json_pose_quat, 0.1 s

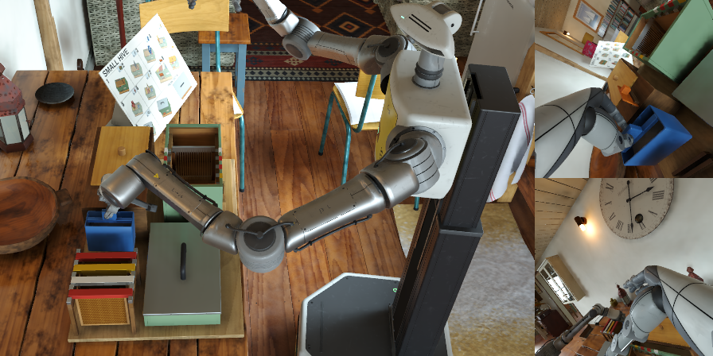R 605 -222 571, -16 92 -37, 96 23 18, 104, tips 9 -10 133, 25 112 135, 7 113 135, -11 113 131. L 819 214 185, 38 0 -92, -15 99 -6, 0, tips 16 -37 134, 17 -60 135, 7 -47 73, -11 -44 64. Base. Camera 381 1365 1379, 2 -75 -67, -99 -9 6
{"right": {"position": [0.605, -0.222, 0.571], "rotation": [0.393, -0.472, -0.680, -0.401], "gripper": 0.104, "thumb": [0.009, -0.010, 0.133], "index": [0.025, 0.112, 0.135], "middle": [0.007, 0.113, 0.135], "ring": [-0.011, 0.113, 0.131]}, "left": {"position": [0.819, 0.214, 0.185], "rotation": [0.194, -0.080, 0.978, -0.014], "gripper": 0.000, "thumb": [0.016, -0.037, 0.134], "index": [0.017, -0.060, 0.135], "middle": [0.007, -0.047, 0.073], "ring": [-0.011, -0.044, 0.064]}, "base": [0.000, 0.000, 0.000]}

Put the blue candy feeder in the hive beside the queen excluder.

{"right": {"position": [0.604, -0.222, 0.571], "rotation": [0.392, -0.472, -0.680, -0.401]}, "left": {"position": [0.819, 0.214, 0.241], "rotation": [0.194, -0.079, 0.978, -0.014], "thumb": [0.017, -0.050, 0.130], "index": [0.020, -0.048, 0.131], "middle": [0.007, -0.047, 0.071], "ring": [-0.011, -0.045, 0.061]}}
